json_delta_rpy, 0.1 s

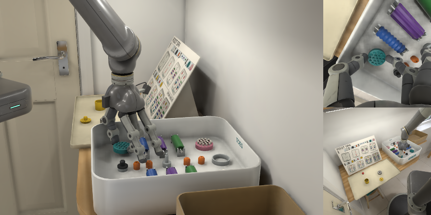R 451 232 70, -3 0 -100, 98 -17 -3, 45, tips 0 -36 176, 30 114 165, 0 32 178, -30 114 165. Base. Camera 1129 -534 539, -55 77 -34, 81 58 0

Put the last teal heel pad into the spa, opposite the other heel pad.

{"arm": {"position": {"x": 0.9, "y": 0.2, "z": -3.0}, "grip": 0.20}}
